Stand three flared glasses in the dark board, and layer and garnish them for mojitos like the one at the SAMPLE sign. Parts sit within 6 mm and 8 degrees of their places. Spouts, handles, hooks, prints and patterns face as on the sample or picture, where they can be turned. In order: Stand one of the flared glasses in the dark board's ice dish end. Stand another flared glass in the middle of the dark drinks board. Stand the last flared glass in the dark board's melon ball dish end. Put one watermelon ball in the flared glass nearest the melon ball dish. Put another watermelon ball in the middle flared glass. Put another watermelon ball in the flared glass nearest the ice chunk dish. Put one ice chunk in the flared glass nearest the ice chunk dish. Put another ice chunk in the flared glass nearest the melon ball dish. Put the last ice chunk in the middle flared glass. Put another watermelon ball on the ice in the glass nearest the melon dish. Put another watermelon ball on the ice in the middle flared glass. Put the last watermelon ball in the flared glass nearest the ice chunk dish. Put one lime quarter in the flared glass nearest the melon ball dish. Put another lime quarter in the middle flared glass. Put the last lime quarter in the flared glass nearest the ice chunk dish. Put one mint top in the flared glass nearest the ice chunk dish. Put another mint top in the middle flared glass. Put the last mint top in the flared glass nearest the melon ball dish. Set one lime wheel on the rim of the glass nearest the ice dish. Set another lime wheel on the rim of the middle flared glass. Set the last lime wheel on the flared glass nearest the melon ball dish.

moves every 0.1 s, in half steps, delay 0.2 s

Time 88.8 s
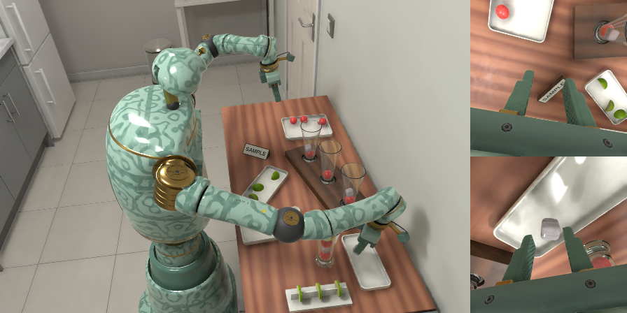C540 R579767449476596511459500409037e523706425 L526716594517598501510500401038e461677638

hold
hold
R500498500
hold
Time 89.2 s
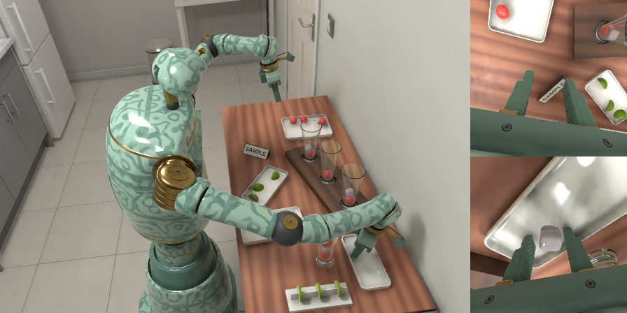C540 R578771450476597510459500409037e522709425 L525716594517598501510500401038e461677638

R500498500500500500485
hold
hold
hold
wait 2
